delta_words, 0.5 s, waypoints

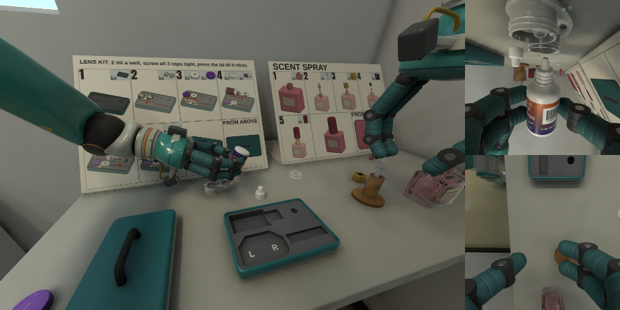R 228 86 181, 0 100 -1, -30 1 95, 32, tips 0 -25 145, 12 24 147, -12 24 147. L 3 150 283, 96 27 11, -11 0 99, 26, tips 0 22 145, 12 -21 146, -12 -21 146. Base. Head -14 26. Camera 216, 0 44 90, 100 0 0

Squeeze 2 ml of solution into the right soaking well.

R open 1t500499500i500500500m500500500 L right 0 close 14t500488496i500511496m500511496 E500499
